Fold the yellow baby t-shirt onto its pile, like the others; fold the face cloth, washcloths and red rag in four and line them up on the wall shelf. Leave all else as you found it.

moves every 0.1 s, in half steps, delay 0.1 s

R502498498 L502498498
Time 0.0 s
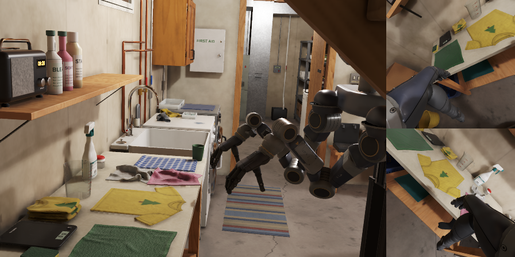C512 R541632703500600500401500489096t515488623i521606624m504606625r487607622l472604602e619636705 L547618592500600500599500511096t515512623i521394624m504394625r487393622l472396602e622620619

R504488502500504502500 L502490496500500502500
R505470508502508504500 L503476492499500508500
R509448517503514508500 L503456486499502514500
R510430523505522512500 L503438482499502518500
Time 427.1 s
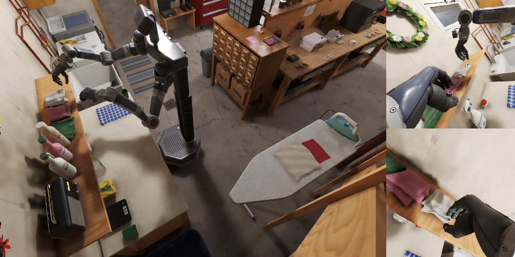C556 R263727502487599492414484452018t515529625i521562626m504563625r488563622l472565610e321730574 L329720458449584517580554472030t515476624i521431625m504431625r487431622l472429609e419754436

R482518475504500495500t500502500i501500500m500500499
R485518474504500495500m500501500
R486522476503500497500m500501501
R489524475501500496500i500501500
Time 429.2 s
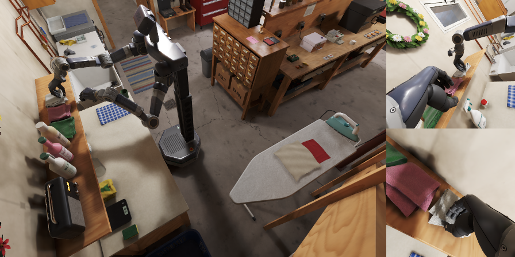C556 R256742490496600497413495451016t515532625i521562626m504562626r488563622l472565610e324726561 L329720458449584517580554473030t515476624i521431625m504431625r487431622l472429609e420754436

R487476525
R484480528
R484484528
R486496530
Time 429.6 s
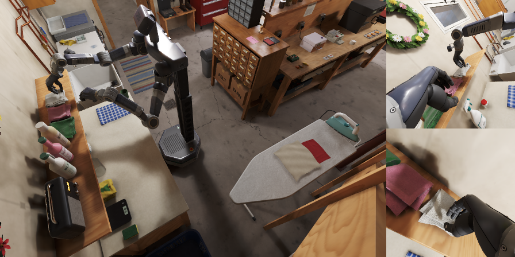C556 R252737495496600497413495451016t515532625i521563626m504562626r488563622l472565610e323722562 L329720458449584517580554472030t515476624i521431625m504431625r487431622l472429609e420754436

R486506530
R487514525
R491518521
R496526515
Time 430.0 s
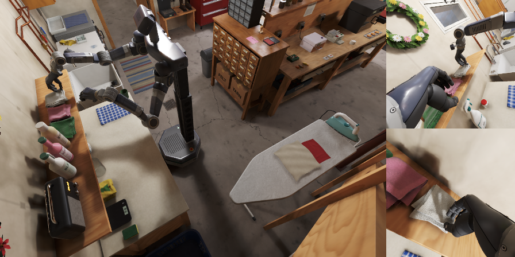C556 R248739500496600497413495451016t515532625i521563626m504562626r488563622l472565610e322723565 L329720458449584517580554472030t515476624i521431625m504431625r487431622l472429609e420754436

R501530508e497512510
R502528504e498508506
R503520503e498506499
Re501506493
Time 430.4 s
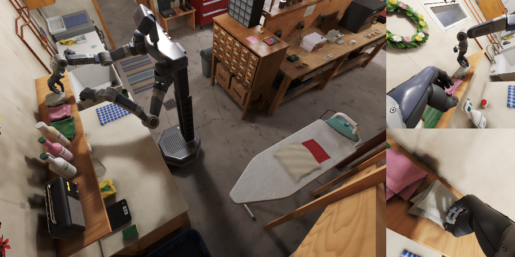C556 R248744501495600497413495451015t515532625i521562626m504562625r488563622l472565610e322726568 L329720458449584517580554472030t515476624i521431625m504431625r487431622l472429609e420754437

R502508504501502498500
Rt499499499
Ri501500499
hold
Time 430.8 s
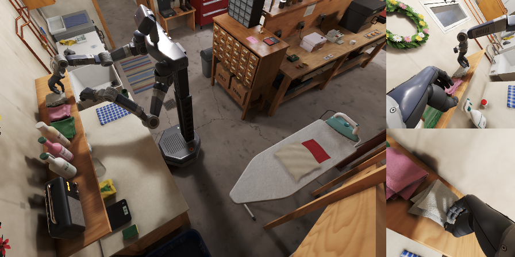C556 R248745501495600497412495452015t515532624i521562626m504561625r488563622l472565610e322727567 L329720458449584517580554473030t515476624i521431625m504431625r487431622l472429609e420754436

Rm500502500
Rm500501500r500497500l500497500
R503498503t500498501i500502501m500503501r500498500l500498500
R505484504500498500500t500493501i500506501m500508501r500505500l500505500
R509468508499498502500t500488501i500512501m500513501r500509500l500511500
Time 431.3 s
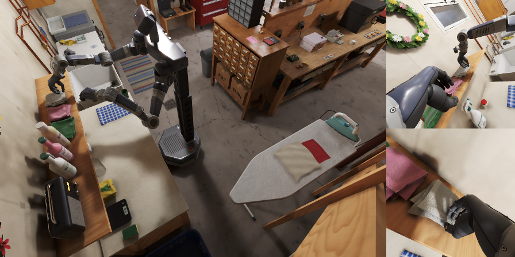C556 R248744501496600497412495452016t515531624i522563625m504561624r488561622l472563610e322727567 L329720458449584517580554472030t515476624i521431625m504431625r487431622l472429609e420754436

R516454516497500503500t500488500i500512500m500513500r500514500l500511500
R526448525498500506500l500510500
R537450533496500507500r500507500
R542458537496500507500
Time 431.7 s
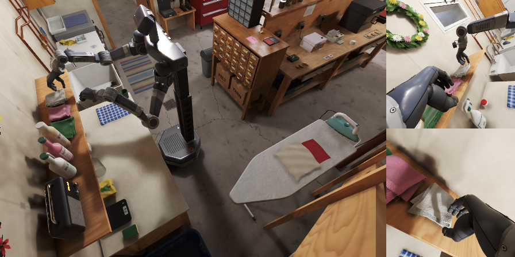C556 R250736504493600496413492452042t515519624i522575625m504576625r488574622l472575610e321726570 L328720458449584517580554472030t515476624i521431625m504431625r487431622l472429609e420754436

R543464539495500506500
R546468538496500505500e496514536
R548478540498500506500
R552484541498498506500
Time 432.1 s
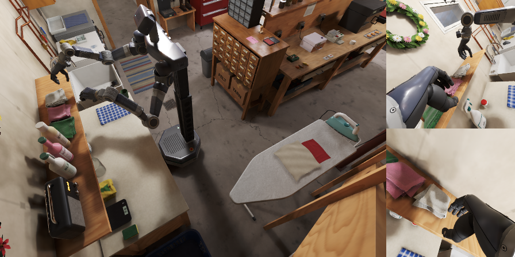C556 R260728511487599493413486452044t515518624i522576625m504577625r488577622l472578610e320731579 L329720458449584517580554472030t515476624i521431625m504431625r487431622l472429609e420754436

R555486540497498503500
R547486537497500503500
R537488528497500503500
R524492518
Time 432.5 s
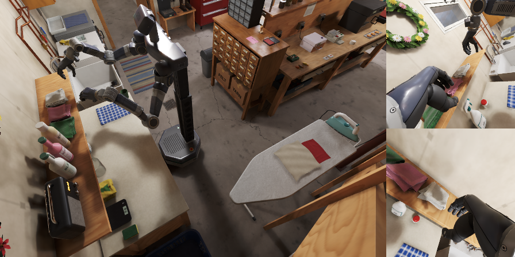C556 R270725519483598491414481452044t515518624i522576625m504577625r488577622l472578610e321737586 L329720458449584517580554472030t515476624i521431625m504431625r487431622l472429609e420754436

hold
hold
hold
hold
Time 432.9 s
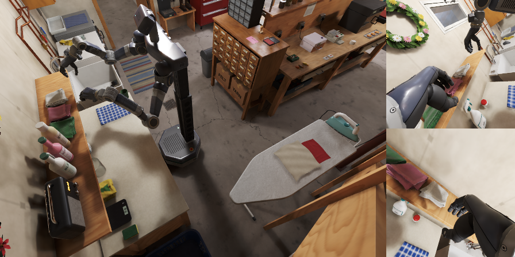C556 R273724521483598490415480452044t515518624i522576625m504577625r488577622l472578610e321738587 L329720458449584517580554472030t515476624i521431625m504431625r487431622l472429609e420754436

hold
R513508503500498500500 L506510502500494497500t500505500i500495500m500495500r500495500l500495500
R525518505500496500500 L510522500499488492500t500507500i500493500m500493500r500493499l500493500
R537530505500494500500 L513536497499480486500
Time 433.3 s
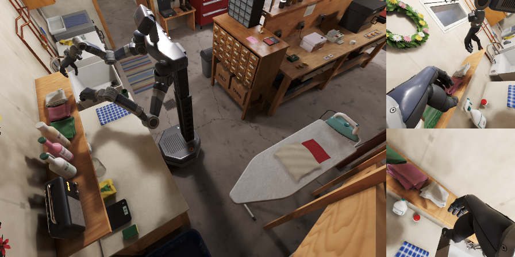C556 R273724521483598490415480452044t515518624i522576625m504577625r488577622l472578610e322738587 L329720458449584517580554473030t515476624i521431625m504431625r487430622l472428609e420754437

R546536504501492498500 L514546499498476483500
R547542506501492498500 L514552499497474482500
R547542506501492498500e517536517 L515552497495472481500
R547546506503492497500 L515552497497472482500
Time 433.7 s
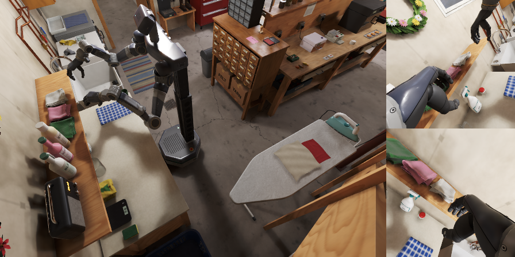C556 R282732522484598490417481447044t515518624i522576625m504577625r488577622l472578610e325747590 L332731457458590507589543487043t515482624i521424625m504424625r487424621l472422609e423757437

R547550503501490496500 L516554500500472482500
R547554503501490496500 L517556501501472480500e505510504
R547558500503490497500 L516558503503474481500e503510505
R547560500503490497500 L516560503503472481500
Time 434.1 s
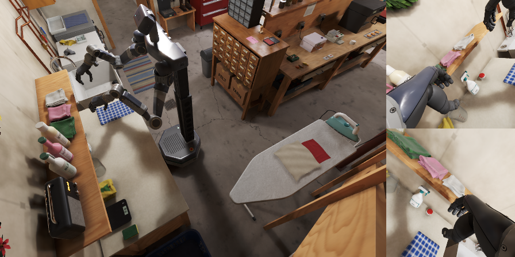C556 R292743522487599490421483441044t515518624i522576625m504577625r488577622l472578610e330756593 L335743456471596499595529507044t515482624i521424625m504424625r487424621l472422609e424759439

R544558500501492498500 L516556503503474481500
R536546501501494498500 L513546503502478486500
R527532502501494498500 L510532503500484490500
R514516502 L506516502
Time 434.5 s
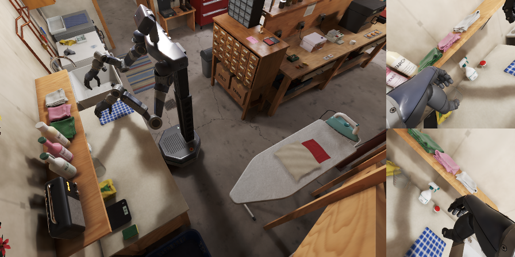C556 R301755522488599490424485436044t515518624i522576625m504577625r488577622l472578610e338766595 L338755456483599496595517526044t515482624i521424625m504424625r487424621l472422609e424763441

L503504503500498497500
R503500500 L502500501
hold
hold
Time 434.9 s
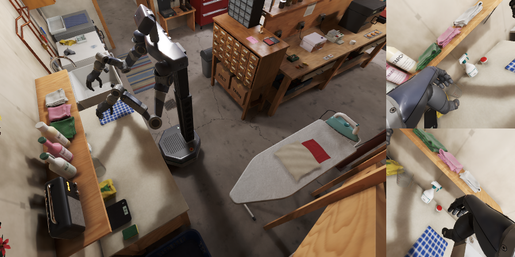C556 R303758522489599490425485435044t515518624i522576625m504577625r488577622l472578610e339768596 L339758456486599496595514529044t515482624i521424625m504424625r487424621l472422609e424763442

B500501502
B501503507
B502505513
B502506518
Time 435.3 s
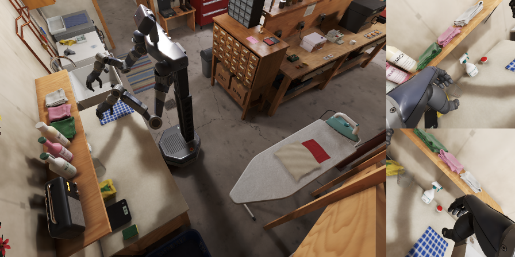C556 R303758521489599490426485434044t515518624i522576625m504577625r488577622l472578610e339768594 L340758455487599495594514530044t515482624i521424625m504424625r487424621l472422609e425763441

R503498497 B503508523
B504511529
B504513534
B504514538
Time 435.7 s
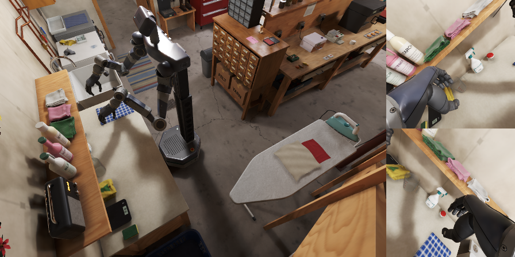C556 R305758510490599490430486430044t515518624i521576625m504577625r488577622l472578610e337768584 L346758447487599495592514535044t515482624i521424625m504424625r487424621l472422609e433763437

B505516542
B505518547
B505519552
B506521556
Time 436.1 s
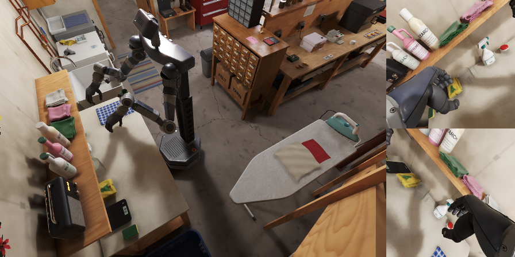C556 R314758485491599488440486421044t515518624i522576625m504577625r488577622l472578610e336768564 L363758428488599493587514548044t515482624i521424625m504424625r487424621l472422609e450763430

B507522560
B507524563
B507525567
B507526570
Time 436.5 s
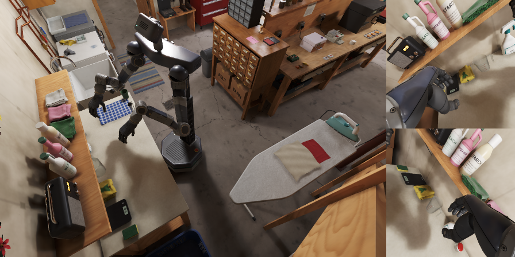C556 R331758454494599487455486412044t515518624i522576625m504577625r488577622l472578610e338768536 L389758407489599491577514563044t515482624i521424625m504424625r487424621l472422609e474763425

B507527573
B508529576
B508530579
B508530580
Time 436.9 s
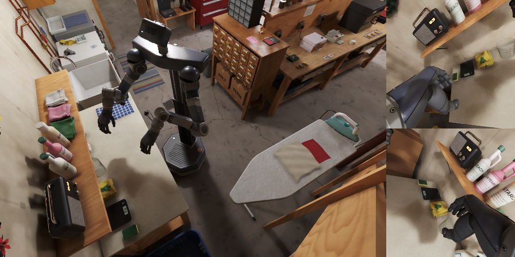C556 R359758422497599486476486404044t515518624i522576625m504577625r488577622l472578610e347768503 L426758389491599489561514578044t515482624i521424625m504424625r487424621l472422609e504763425

B508531582
B509531583
B509532585
B508532585
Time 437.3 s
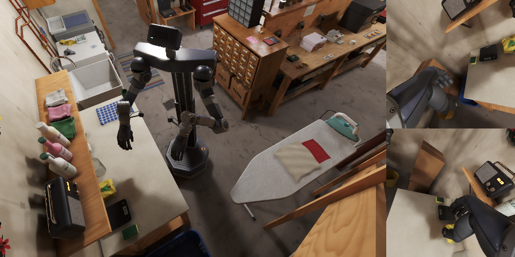C556 R398758393500599486500486401044t515518624i522576625m504577625r488577622l472578610e366768469 L471758378494599487540514591044t515482624i521424625m504424625r487424621l472422609e538763432

B508532586
B508532586
B509532586
B509532585
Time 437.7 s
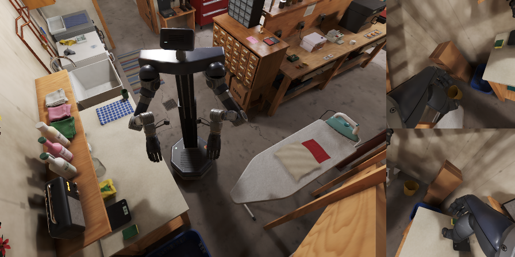C556 R438758376503599486523486404044t515518624i522576625m504577625r488577622l472578610e394768440 L513758378497599486518514597044t515482624i521424625m504424625r487424621l472422609e570763449

B508532585
B508532583
B508531582
B508530580
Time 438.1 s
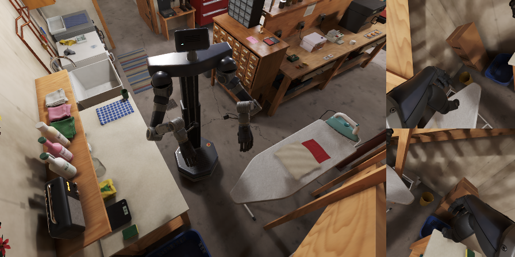C556 R494758369507599488549486414044t515518624i522576625m504577625r488577622l472578610e429768419 L565758392502599486489514598044t515482624i521424625m504424625r487424621l472422609e596763473

B508529578
B508528575
B507527573
B507526570
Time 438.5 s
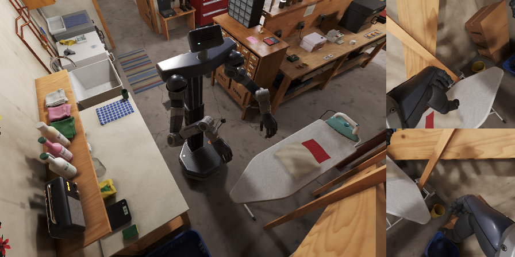C556 R540758375510599490568486428044t515518624i522576625m504577625r488577622l472578610e464768408 L603758415505599487466514593044t515482624i521424625m504424625r487424621l472422609e614763500

B507525567
B507524563
B506522559
B506521555
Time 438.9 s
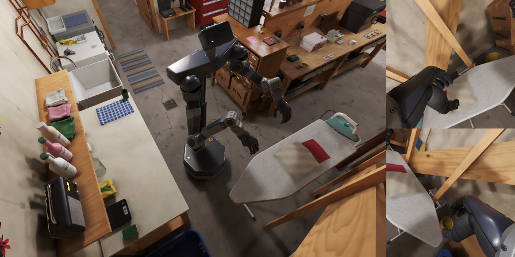C556 R577758389512599492582486444044t515518624i522576625m504577625r488577622l472578610e496768406 L631758441507599488448514584044t515482624i521424625m504424625r487424621l472422609e624763526

B506519551
B506517547
B505515542
B504514538
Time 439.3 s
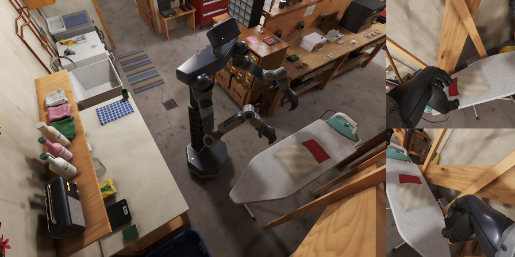C556 R603758405513599494589486457044t515518624i522576625m504577625r488577622l472578610e520768409 L649758464509599489435514575044t515482624i521424625m504424625r487424621l472422609e628763548

B503512533
B503510528
B503509522
B503507517
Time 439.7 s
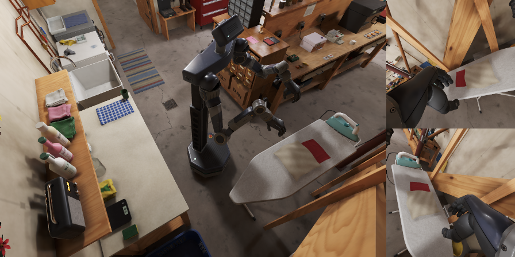C556 R618758417513599495593486467044t515518624i522576625m504577625r488577622l472578610e536768413 L657758481510599490428514568044t515482624i521424625m504424625r487424621l472422609e628763562

B502504512
B501502507
hold
hold
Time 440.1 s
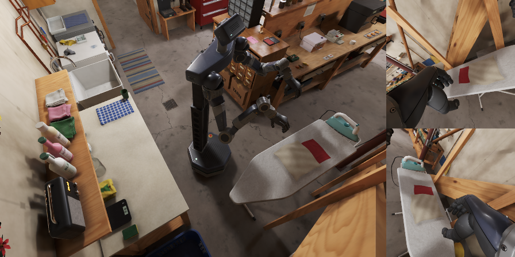C556 R624758422514599496594486470044t515518624i522576625m504577625r488577622l472578610e542768414 L661758488511599491425514565044t515482624i521424625m504424625r487424621l472422609e628763567

hold
hold
hold
hold
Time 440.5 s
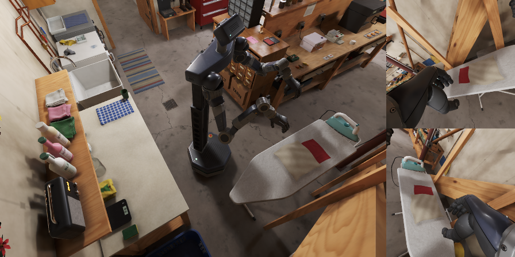C556 R624758422514599496594485471044t515518624i522576625m504577625r488577622l472578610e542768414 L660758487511599491425514565044t515482624i521424625m504424625r487424621l472422609e629763567

B503502498
B509506493
B516511487
B523516481
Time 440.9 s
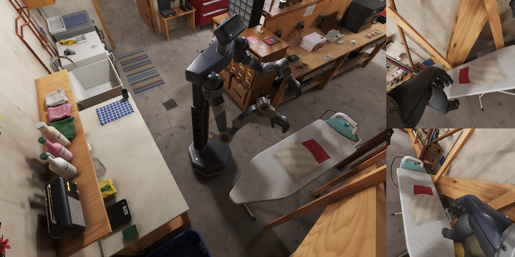C556 R624757422514599496594485470044t515518624i522576625m504577625r488577622l472578610e543768415 L661757487511599491426515566044t515482624i521424625m504424625r487424621l472422609e631763567

B531520476
B537524471
B542527467
B546530463
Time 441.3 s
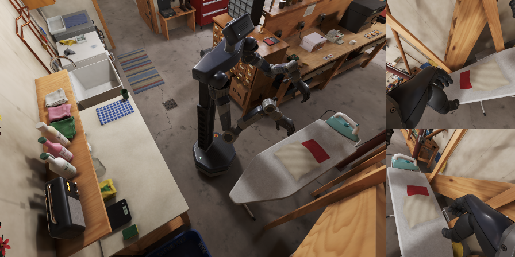C556 R631758417514599495592485464044t515518624i522576625m504577625r488577622l472578610e551768414 L672758479510599490430514570044t515482624i521424625m504424625r487424621l472422609e649763560

B550532461
B553533458
B554534457
B555534457
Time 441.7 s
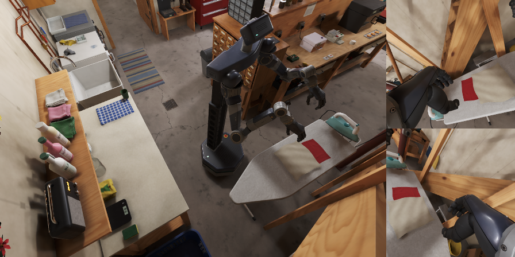C556 R644758407513599493588485454044t515518624i522576625m504577625r488577622l472578610e563768413 L691758464509599489438514577044t515482624i521424625m504424625r487424621l472422609e678763546

B554534457
B553533458
B550532460
B547530463
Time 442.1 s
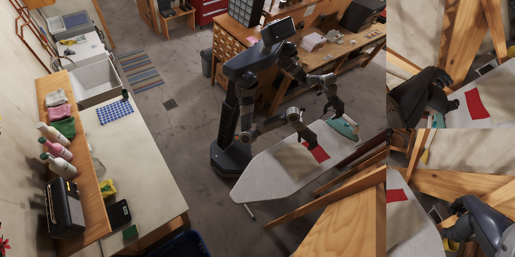C556 R658758391512599491580486442044t515518624i522576625m504577625r488577622l472578610e577768410 L714758441507599488450514586044t515482624i521424625m504424625r487424621l472422609e708763527

B542527467
B537524471
B530520476
B524516481
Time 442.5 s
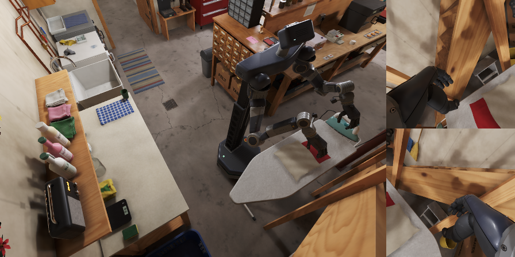C556 R666758379511599490574486434044t515518624i522576625m504577625r488577622l472578610e588768406 L727758423506599487459514590044t515482624i521424625m504424625r487424621l472422609e731763509

B517511486
B510507492
hold
hold
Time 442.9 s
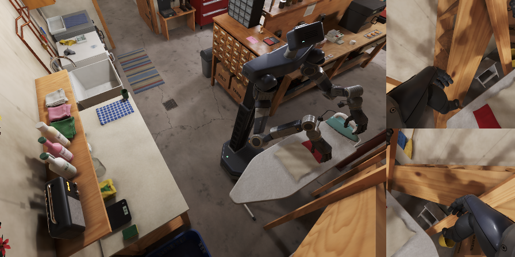C556 R669758373510599490570486430044t515518624i522576625m504577625r488577622l472578610e592768404 L732758415505599487464514592044t515482624i521424625m504424625r487424621l472422609e740763500

hold
hold
hold
hold
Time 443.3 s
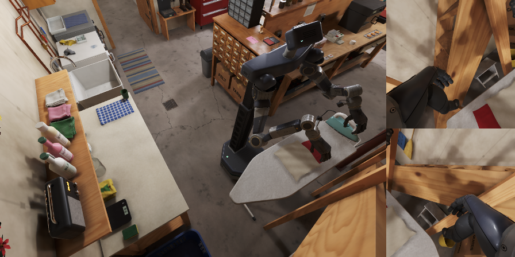C556 R668757374510599490570485431044t515518624i522576625m504577625r488577622l472578610e592768404 L731757415506599487464514592044t515482624i521424625m504424625r487424621l472422609e739763501

hold
hold
hold
hold
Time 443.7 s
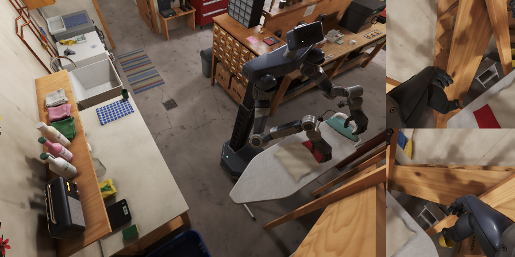C556 R669758373510599490571486431044t515518624i522576625m504577625r488577622l472578610e592768404 L732758415505599487464514592044t515482624i521424625m504424625r487424621l472422609e740763500

R497500503 L497500503
R499510502e501510498 L499510502e501510498
R500524500e501522498 L500524500e501522498
R500536500e501536498 L500536500e500536497
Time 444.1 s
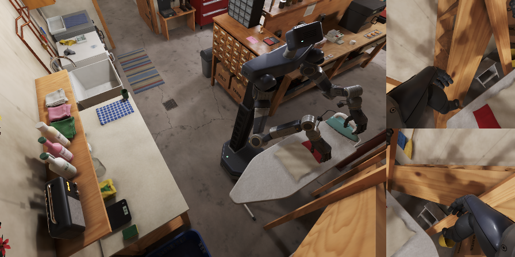C556 R669758374510599490570485431044t515518624i522576625m504577625r488577622l472578610e592769404 L731758415505599487464514592044t515482624i521424625m504424625r487424621l472422609e739764501

R499544502e500544503 L499544502e497544500
R497550503e499548507 L497550503e495548503
R497546503e499544504 L497544503e497544503
R497540503e500540500 L497540503e500540500
